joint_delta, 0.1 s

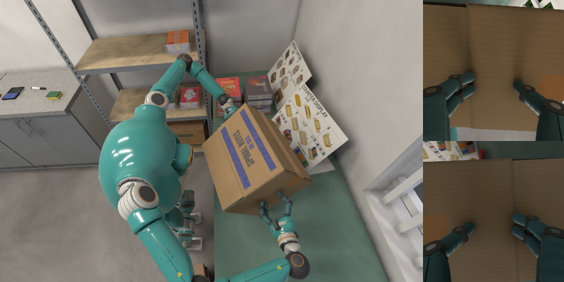R joints 53 66 -37 76 -30 78 -39, 497 -215 220, -5 97 -25, -72 -21 -66, 60, tips 0 -39 145, 12 38 146, -12 38 147. L joints 73 89 -93 113 31 48 -91, 416 164 219, 21 -98 0, 73 16 67, 61, tips 0 41 146, 12 -38 146, -12 -38 146. Torso joints 475. Base. Camera 315 -542 1015, -4 63 -78, 100 -5 -9

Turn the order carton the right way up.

R517508472509508504589501t500499501i500500500m500500501 L514487487490501506596504t500503500i500498501m500499500 B500500500
